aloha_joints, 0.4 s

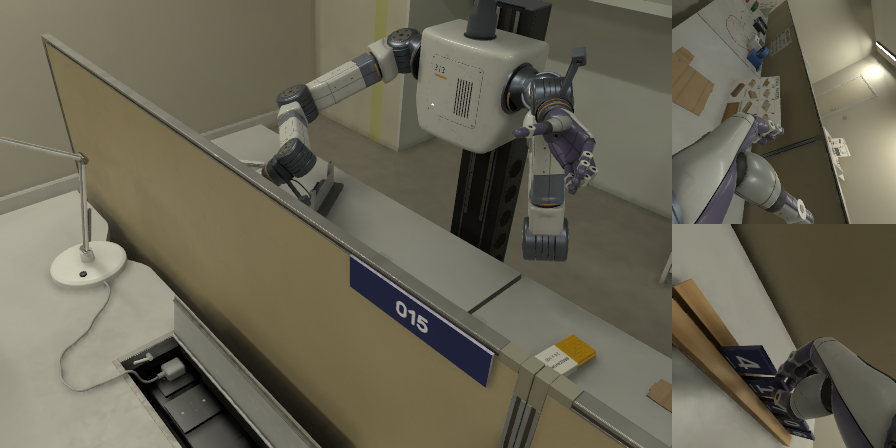R joints 66 24 -73 82 19 -101 46, 651 -211 821, -10 -56 -82, 98 -18 1, 1, tips 16 41 123, 22 58 123, 4 58 122, -12 65 122, -28 67 109. L joints 40 29 17 137 -6 -104 112, 487 464 1197, 100 6 2, 5 -96 26, 96, tips 15 12 123, 21 -106 124, 4 -106 125, -13 -107 122, -28 -104 102. Torso joints 602. Base. Camera 1296 855 1626, -55 -61 -57, -75 66 1
[0.704, 0.511, 0.292, 2.390, -0.103, -1.813, 1.960, 1.00, 0.015, 0.012, 0.123, 0.021, -0.106, 0.124, 0.004, -0.106, 0.125, -0.013, -0.107, 0.122, -0.028, -0.104, 0.102, 1.154, 0.416, -1.279, 1.435, 0.323, -1.761, 0.811, 0.01, 0.016, 0.041, 0.123, 0.022, 0.058, 0.123, 0.004, 0.058, 0.122, -0.012, 0.065, 0.122, -0.028, 0.067, 0.109, 0.602, 0.000, 0.000, 0.000]

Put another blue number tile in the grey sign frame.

[0.704, 0.511, 0.293, 2.390, -0.103, -1.813, 1.960, 1.00, 0.015, 0.012, 0.123, 0.021, -0.106, 0.124, 0.004, -0.106, 0.125, -0.013, -0.107, 0.122, -0.028, -0.104, 0.102, 1.201, 0.421, -1.245, 1.468, 0.349, -1.820, 0.770, 0.00, 0.018, 0.056, 0.117, 0.021, 0.051, 0.121, 0.005, 0.051, 0.119, -0.012, 0.065, 0.122, -0.027, 0.068, 0.109, 0.602, 0.000, 0.000, 0.000]
